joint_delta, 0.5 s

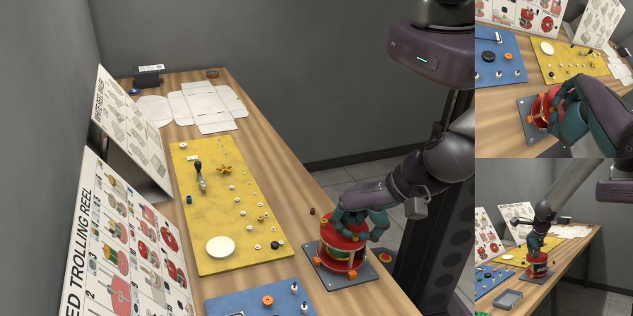R joints -97 81 -42 101 23 24 96, 347 288 105, 0 0 -100, 78 -62 0, 3, tips 14 34 107, 19 58 109, 7 45 63, -10 43 56, -22 42 51. Torso joints 887. Base. Camera 629 773 614, -11 -84 -53, -99 15 -3

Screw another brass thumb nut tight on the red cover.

R500500500500500501500504t500496501i500503500m500499501r500500500l500500500 B500500500
